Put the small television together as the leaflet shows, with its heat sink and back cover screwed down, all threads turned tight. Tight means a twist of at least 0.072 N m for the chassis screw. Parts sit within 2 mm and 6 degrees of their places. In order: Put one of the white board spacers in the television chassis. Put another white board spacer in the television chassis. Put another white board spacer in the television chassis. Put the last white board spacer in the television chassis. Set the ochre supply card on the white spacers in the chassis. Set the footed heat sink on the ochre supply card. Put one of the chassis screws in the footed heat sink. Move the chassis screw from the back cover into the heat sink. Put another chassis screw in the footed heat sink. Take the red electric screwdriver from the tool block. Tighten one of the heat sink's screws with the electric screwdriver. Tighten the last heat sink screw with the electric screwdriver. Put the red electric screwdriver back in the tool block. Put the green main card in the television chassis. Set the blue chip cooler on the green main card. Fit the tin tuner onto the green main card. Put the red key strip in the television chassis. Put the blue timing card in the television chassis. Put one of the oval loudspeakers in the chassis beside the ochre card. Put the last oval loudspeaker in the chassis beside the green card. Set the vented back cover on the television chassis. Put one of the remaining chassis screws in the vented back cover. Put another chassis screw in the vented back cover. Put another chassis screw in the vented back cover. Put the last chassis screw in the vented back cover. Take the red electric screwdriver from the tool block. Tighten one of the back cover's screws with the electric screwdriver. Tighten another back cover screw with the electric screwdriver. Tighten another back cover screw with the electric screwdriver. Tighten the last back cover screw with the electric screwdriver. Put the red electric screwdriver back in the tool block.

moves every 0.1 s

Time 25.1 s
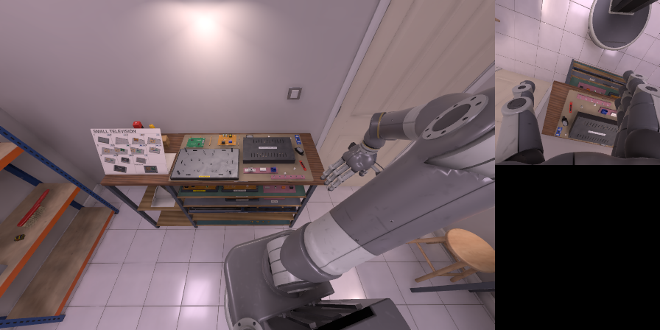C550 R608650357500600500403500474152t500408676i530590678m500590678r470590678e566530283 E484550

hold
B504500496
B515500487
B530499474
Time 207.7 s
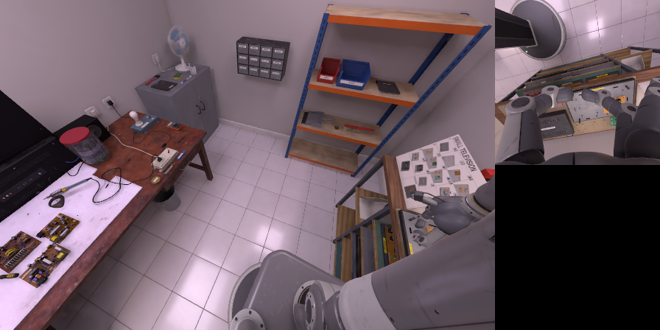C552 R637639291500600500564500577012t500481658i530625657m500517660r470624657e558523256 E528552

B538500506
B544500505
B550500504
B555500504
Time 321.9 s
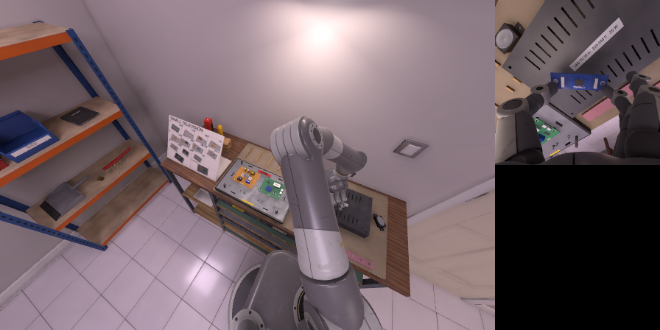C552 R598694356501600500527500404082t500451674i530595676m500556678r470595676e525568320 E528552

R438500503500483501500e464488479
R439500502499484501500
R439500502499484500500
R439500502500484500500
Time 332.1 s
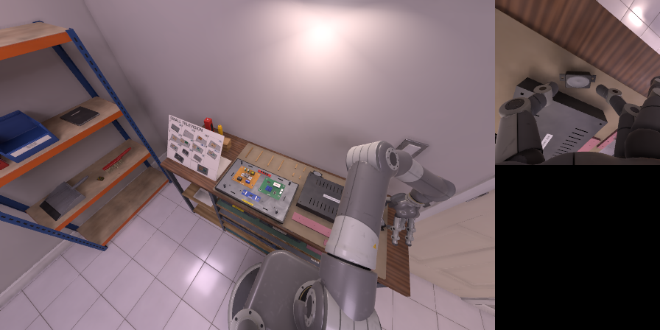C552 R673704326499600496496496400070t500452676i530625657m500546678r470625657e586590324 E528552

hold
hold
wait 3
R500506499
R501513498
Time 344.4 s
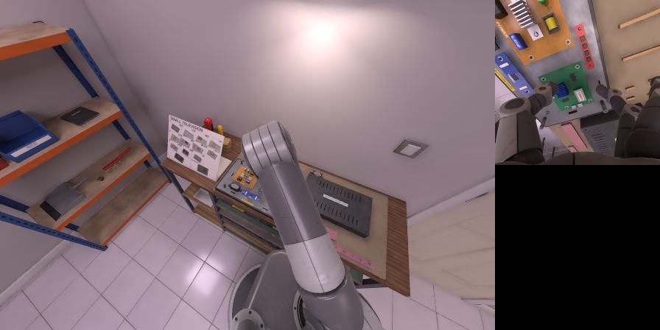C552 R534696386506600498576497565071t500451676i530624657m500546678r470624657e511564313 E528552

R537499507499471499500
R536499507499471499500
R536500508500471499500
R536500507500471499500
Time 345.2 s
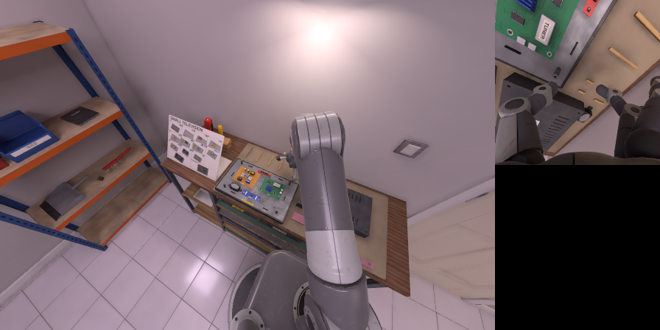C552 R567696392509599503496497600071t500451676i530624657m500546678r470624657e538562319 E528552

R540500508501471499500
R541501507501472499500
R542502508501472499500
R544504509501472499500
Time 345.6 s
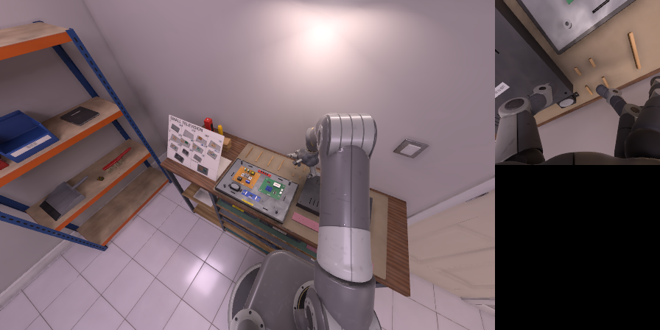C552 R585696396508599508453497588071t500451676i530624657m500546678r470624657e555563320 E528552

R546507509501472499500
R542509508501476499500e535513501
R536511506502480499500e530515502
R528513505502485499500
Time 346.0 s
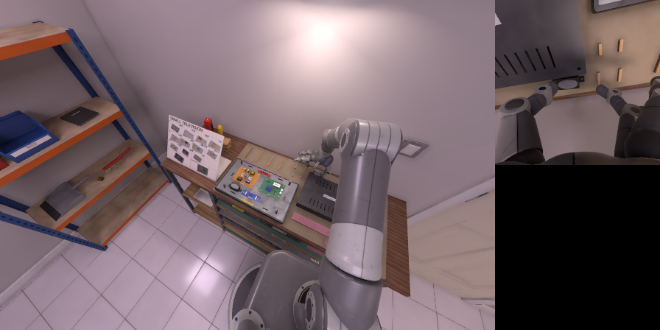C552 R603700400506599512424497565071t500451676i530624657m500546678r470624657e571569320 E528552

R521513504501489499500
R513509503501493500500
hold
hold
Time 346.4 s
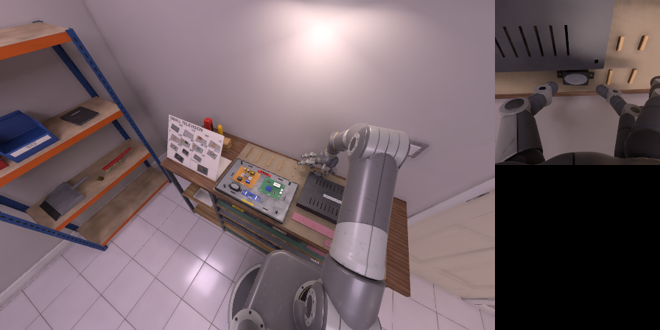C552 R610704401504599514417496555071t500451676i530624657m500546678r470624657e577573320 E528552

hold
hold
hold
hold
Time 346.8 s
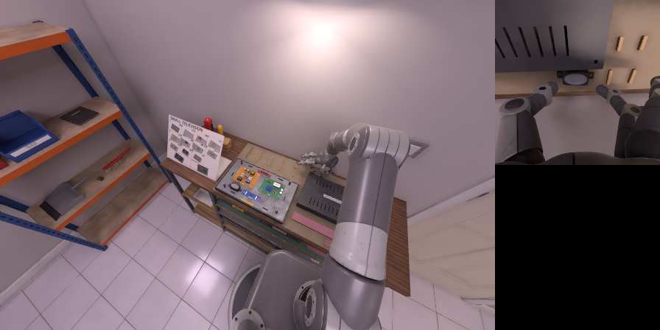C552 R609704401505599514417496555071t500451676i530624657m500546678r470624657e577573320 E528552

R500506499
R501513498
R502517499499500499500
R501515500
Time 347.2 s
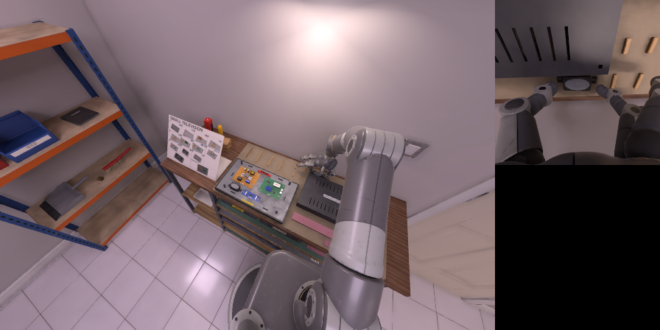C552 R610708400505599513417497556071t500451676i530624657m500546678r470624657e577576322 E528552

R500512499
R500509499
hold
R500501500
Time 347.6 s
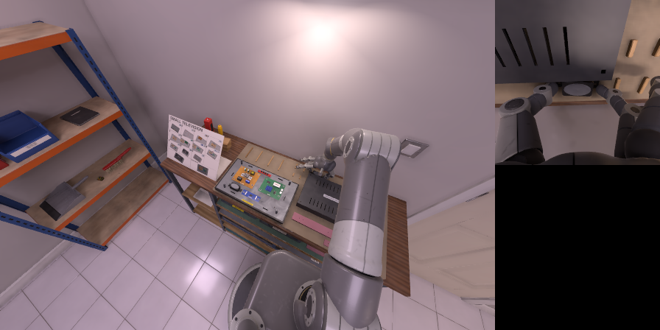C552 R610712400506599513417497556071t500451676i530624657m500546678r470624657e577578323 E528552

hold
hold
Rt500504500m500496500
Rt500505500m500495500
Rt500505500m500495500
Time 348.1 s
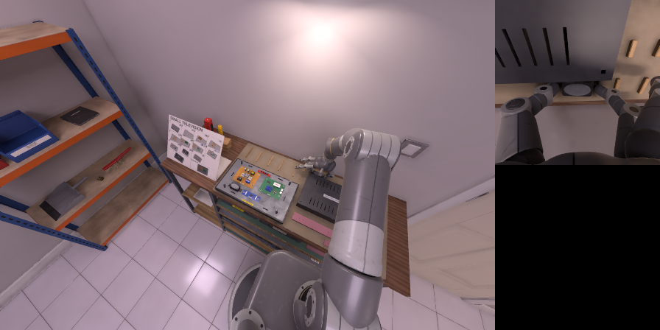C552 R610712400506599513417497556065t500454676i530624657m500542678r470624657e578578323 E528552

Rt500505500m500495500
Rt500505500m500495500
Rt500505500m500495500
Rt500505500m500495500
Rt500501500m500499500
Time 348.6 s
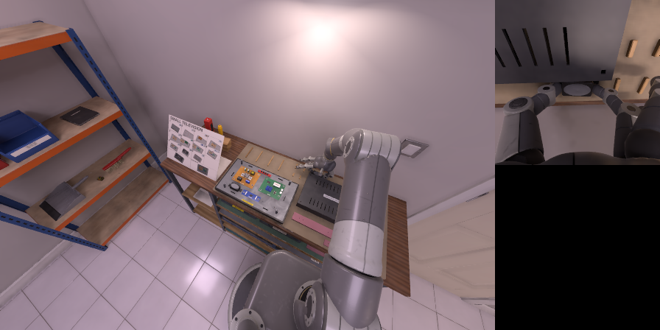C552 R610712400506599513417497556055t500459676i530624657m500538678r470624657e578578323 E528552

Rt500503499i500498502m500495499r500498502
Ri500495504r500495505
Rt500504499i500494505m500493498r500493506
Ri500493506m500494499r500492506
Ri500494505r500494505
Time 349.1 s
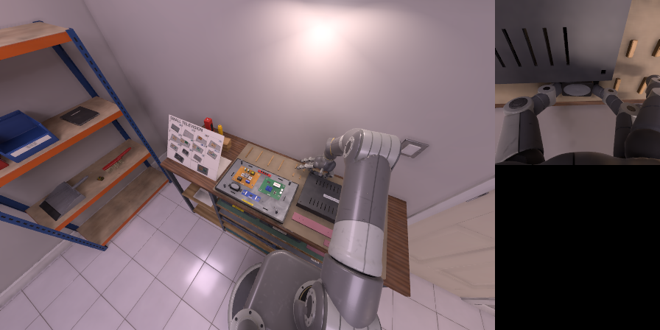C552 R610712400506599513417497556054t500460676i530619661m500537678r470618663e578578323 E528552

Ri500493505r500493505
Ri500492506r500493505
R500498500i500493505r500497502
R500492500r500497501
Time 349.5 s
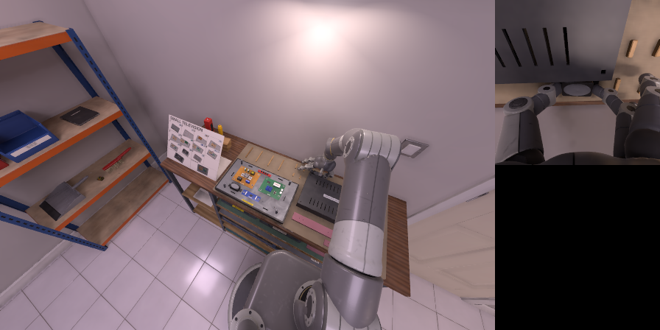C552 R610712400506599513417497556054t500460676i530611668m500537678r470611668e577578323 E528552

R499485499
R495476496r500497502
R489469493
R478468486
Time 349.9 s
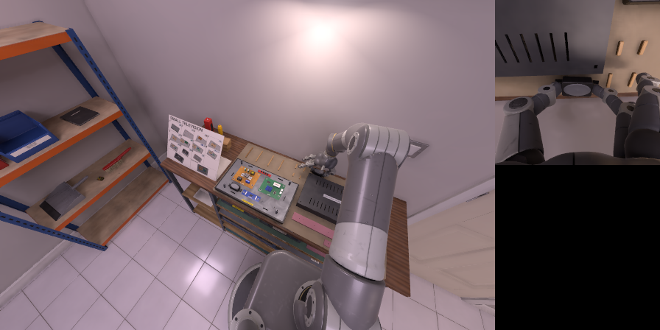C552 R608702399506599513417497555054t500460676i530608669m500537678r470609669e575570319 E528552

R467471479500499500500
R458480474
R453489470499499501500
R451495468499498501500
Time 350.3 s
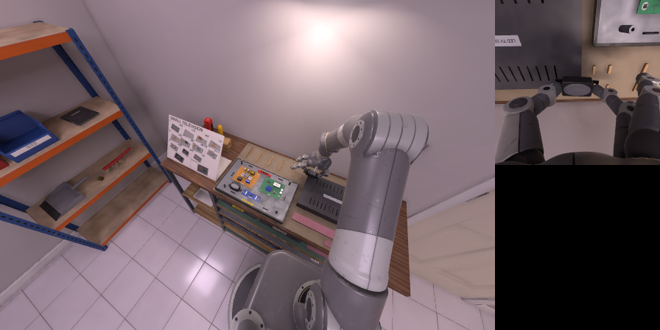C552 R590693388505599514416497554054t500460676i530608669m500537678r470608670e566555311 E528552

R451498469
R450499468500499500500e470481487
R450500468499498500500e470483487
R451500468499498500500e472485487
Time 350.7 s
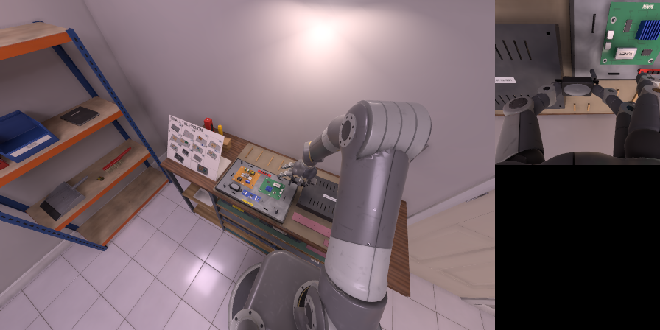C552 R568693374505599514415497552054t500460676i530608669m500537678r470608670e553546305 E528552

R452500469e472487486
R451501469500498501500e472489486
R452502470e472491487
R457504472499499500500e474494489
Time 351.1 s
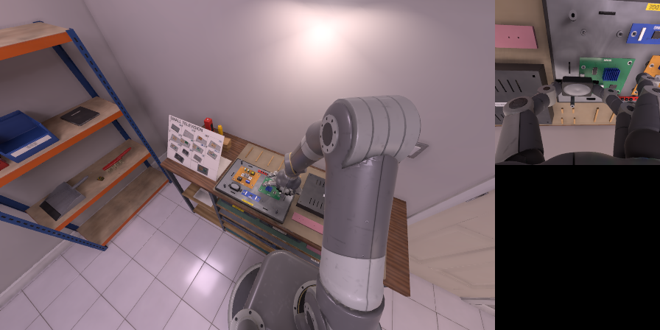C552 R546694360504599515413496550054t500460676i530608669m500537678r470608670e540541299 E528552

R462506475499499500500
R468509479
R474511483
R480512488499499500500
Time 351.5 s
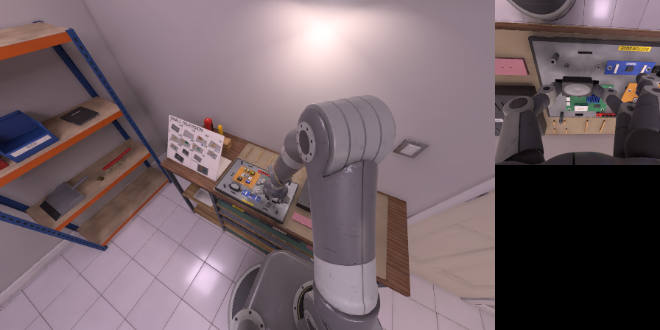C552 R531697351504599514413497549054t500460676i530608669m500537678r470608670e530541296 E528552

R487511491
R493507496500499501500
hold
hold
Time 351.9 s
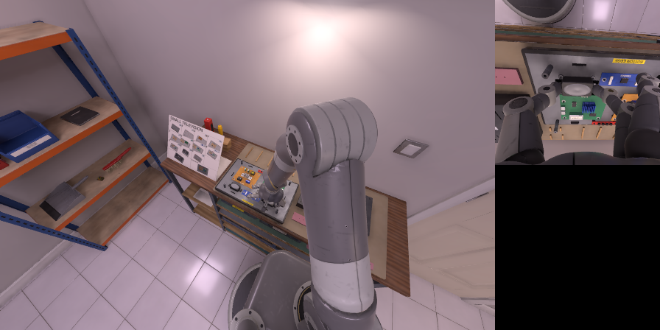C552 R527701348504599514412497548054t500460676i530608669m500537678r470608670e528542298 E528552

hold
hold
hold
hold
R500501500
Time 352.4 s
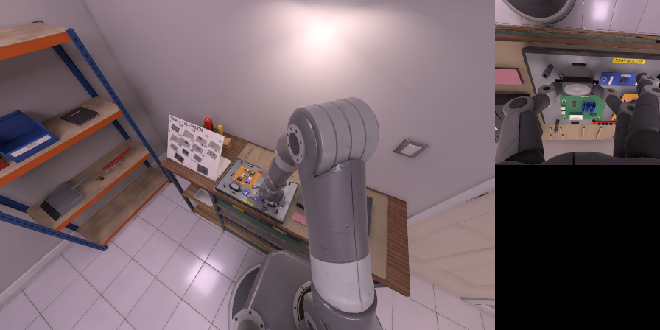C552 R528701349503599514412496548054t500460676i530608669m500537678r470608670e528542298 E528552

R499503500
R499505500
R500506500499500500500
R500506499
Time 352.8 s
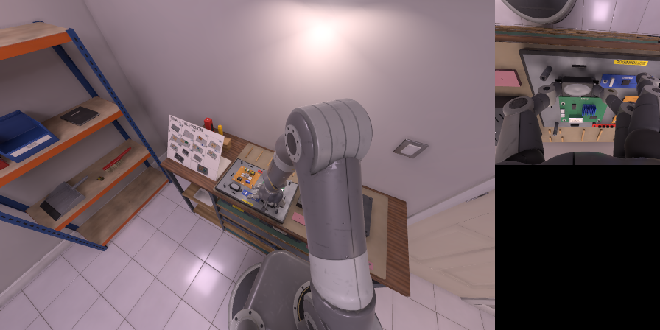C552 R527703349503599513413497548054t500460676i530608669m500537678r470608670e528544300 E528552

R500505499
R500505500
R500505500
R500506500
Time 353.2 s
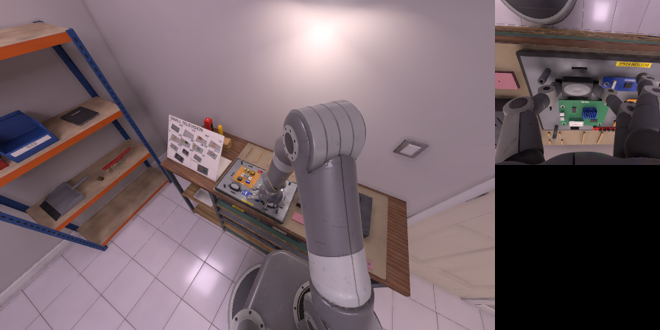C552 R527705348503599513413497548054t500460676i530608669m500537678r470608670e528545301 E528552

R500504500
hold
R500500500
hold
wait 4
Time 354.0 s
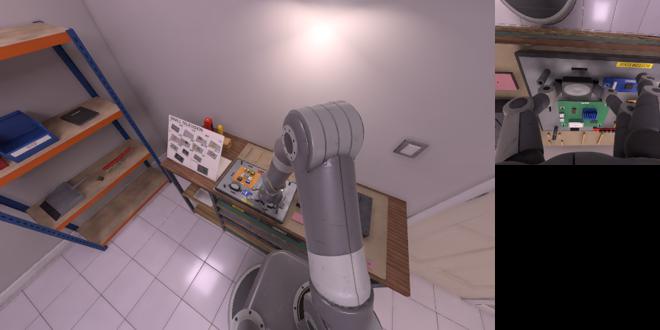C552 R527706349503599513413497548055t500459676i530608669m500537678r470608670e527546302 E528552

Rt500502500m500497500
Rt500501500m500499500
Rt500499500m500501500
Rt500497500m500503500
Rt500496500m500504500
Rt500492500i500504498m500508500r500504497
Rt500492500i500510493r500510493
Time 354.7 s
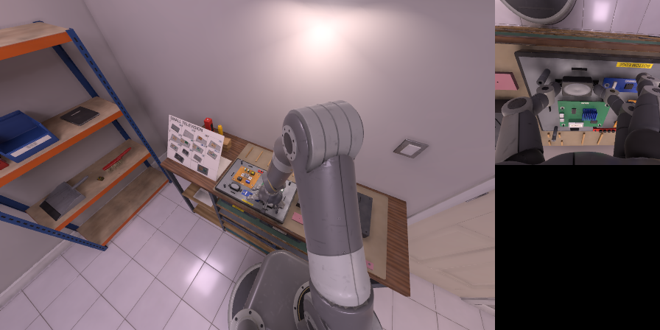C552 R527706349503599513413497548062t500456676i530609669m500541678r470608669e527546302 E528552

Rt500495500i500512491r500513491
Ri500510492r500512491
Ri500509492
Rr500504496
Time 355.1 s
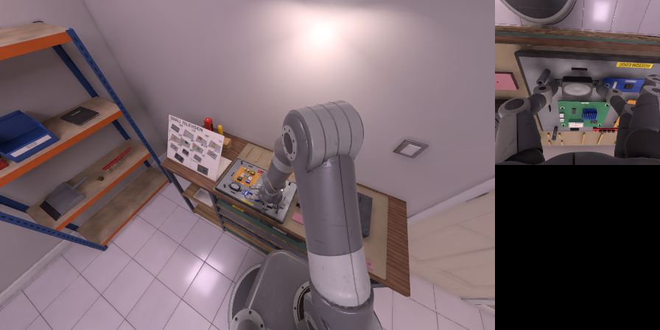C552 R527706349503599513413497548072t500451676i530620661m500546678r470622660e527546302 E528552

hold
Ri500505496r500502498
hold
hold
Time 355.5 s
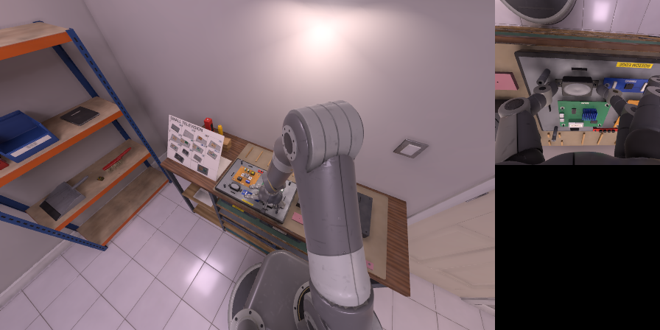C552 R527706349503599513413497548072t500451676i530623659m500546678r470624657e527546302 E528552

R503488500t500495500i500501499m500505500
R507477500499502500500
R518474500497507501500
R530477502495512503500
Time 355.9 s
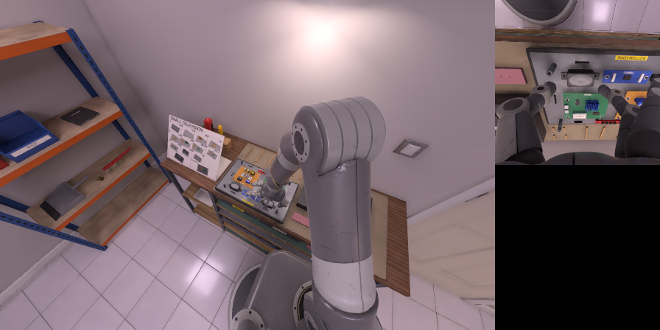C552 R531698349503599511415497552079t500447676i530625657m500550678r470625657e532541297 E528552

R539480504494517504500m500501500
R543483504494520505500
R544487503493521506500
R544491503493521506500
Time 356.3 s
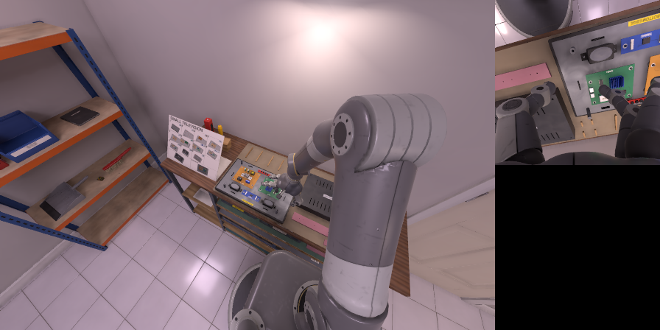C552 R549690350497600502434497575081t500447676i530625657m500551678r470625657e546538295 E528552

R543495503494521507500
R541497503495521507500
R540499503496521507500
R540499503496522508500e526509507
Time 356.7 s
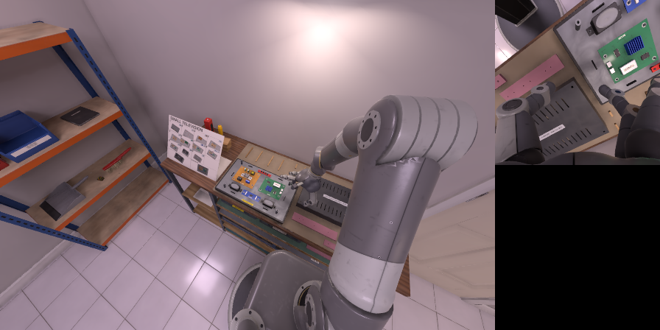C552 R567689351486599496461498592081t500447676i530625657m500551678r470625657e558541298 E528552

R540500502497522509500e527509506
R540501501498521509500
R540502501499521509500
R540502502499521508500
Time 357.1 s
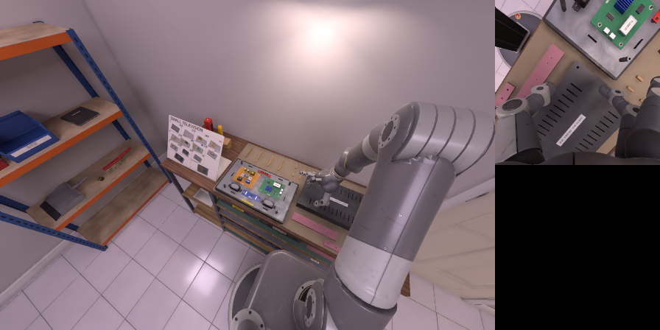C552 R585689352472596500494498600081t500447676i530625657m500551678r470625657e571546299 E528552

R541503501500521508500
R543504501501521509500
R545506501502521509500
R545509501502520508500
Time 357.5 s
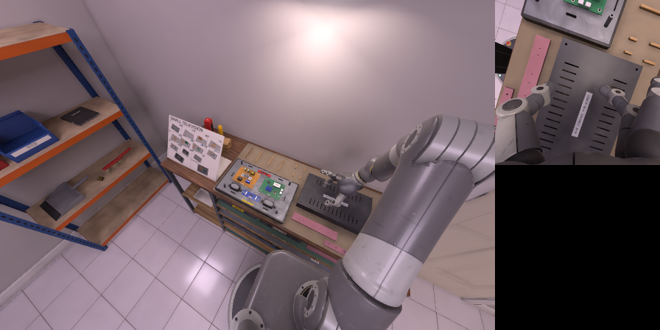C552 R603691352461591512527499596081t500447676i530625657m500551678r470625657e586552299 E528552

R540510501503518506500
R535510501503515505500
R528510501502511504500
R521509501502507502500
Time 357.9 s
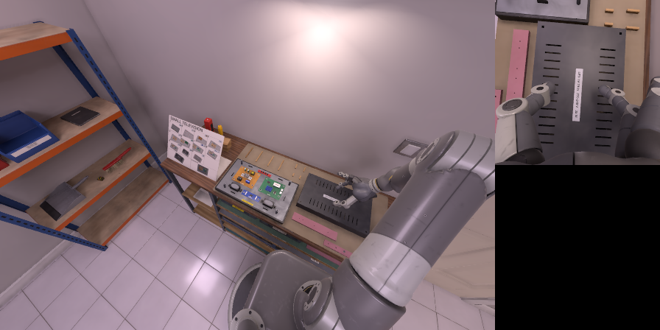C552 R619695353457587524548500588081t500447676i530625657m500551678r470625657e598560298 E528552

R511505500501503501500
hold
hold
hold
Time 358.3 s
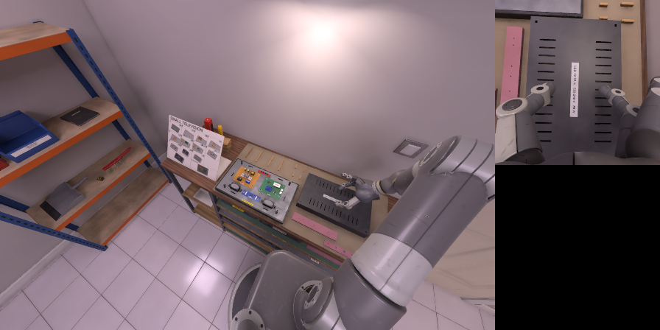C552 R622697353457586526551500586081t500447676i530625657m500551678r470625657e601561297 E528552

hold
hold
hold
R500504500
R501509499
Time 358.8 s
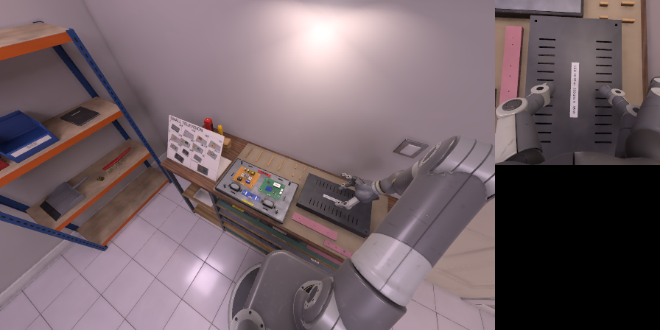C552 R622698353457586526550500586081t500447676i530625657m500551678r470625657e601562297 E528552

R501512499
R501512499e501507505
R500510500500500499500
R500508500
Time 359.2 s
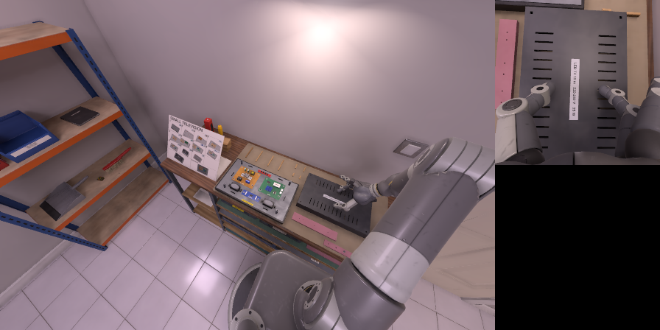C552 R622702353457587526550499586081t500447676i530625657m500551678r470625657e602565299 E528552

R500507499
R501505499
R500502500
hold
hold
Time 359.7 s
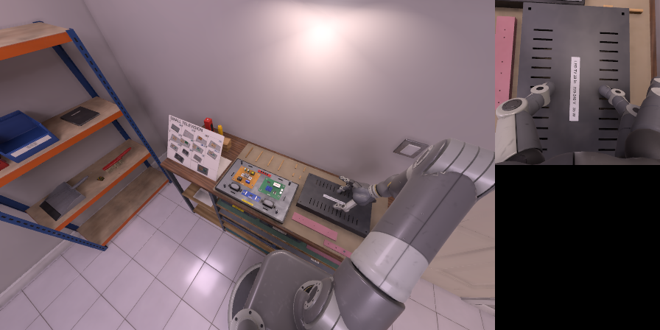C552 R622704353457587525550500586081t500447676i530625657m500551678r470625657e602566300 E528552

Rt500505500m500495500
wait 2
R500501501t500505500m500495500
Rt500505500m500495500
Rt500505500m500495500
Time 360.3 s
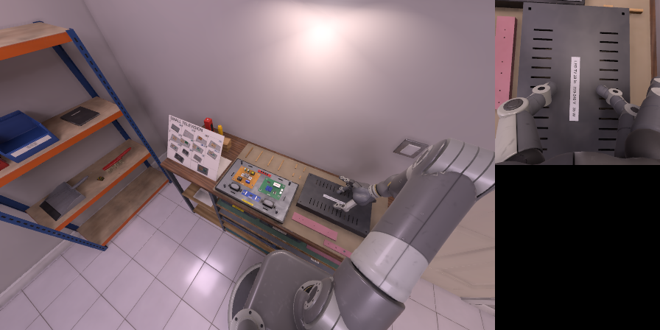C552 R622704353457587525550500586071t500450676i530625657m500545678r470625657e602566300 E528552

Rt500505500m500495500
Rt500505500m500499500
Rt500511499i500497502m500484497r500497503
Rt500523496i500494505m500466491r500493506
Rt500532492i500493506m500452483r500493506
Ri500492506r500492506
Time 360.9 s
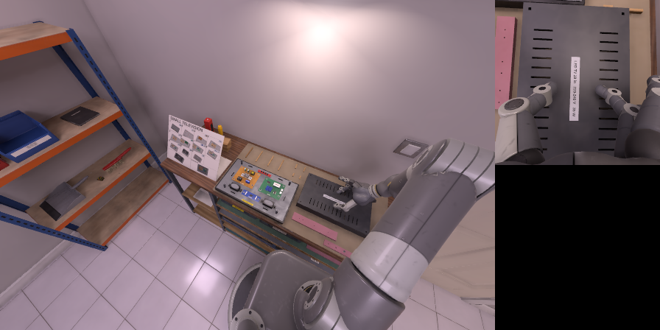C552 R622704353457587525550500586070t500451676i530620661m500544678r470619661e602566300 E528552

Ri500492506r500492506
Ri500492506r500492506
Ri500492505r500492505
Ri500492505r500492505
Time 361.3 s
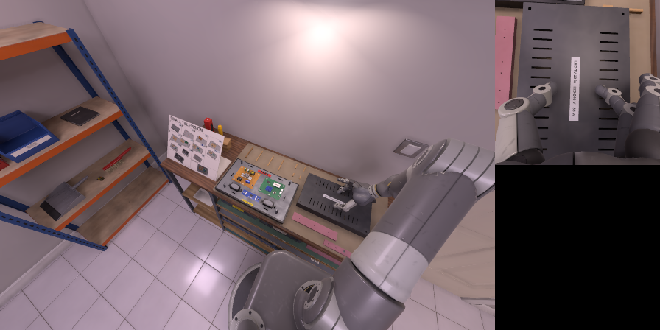C552 R622704353457587525550500586070t500451676i530612667m500544678r470614666e602566300 E528552

Ri500492505r500492505
Ri500515489r500511491
Ri500516489r500515488
Ri500516489r500515488
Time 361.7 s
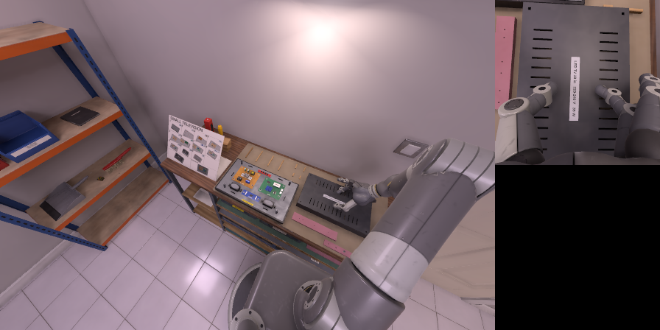C552 R622704353457587525550500586070t500451676i530617664m500544678r470620661e602566300 E528552

Ri500510492r500509492
Rr500502498
Rr500499501
Rr500498502
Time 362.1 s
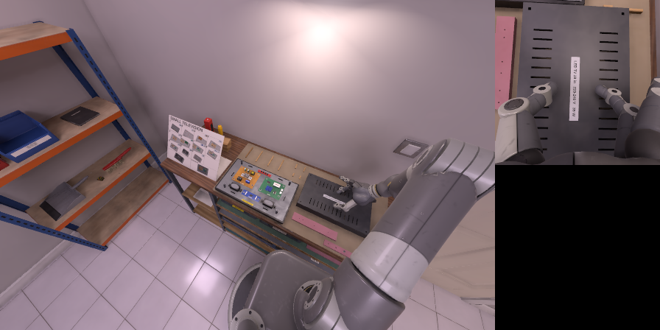C552 R622704353457587525550500586070t500451676i530626656m500544678r470628654e602566300 E528552

hold
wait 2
R499496500
R498489500
R495481502
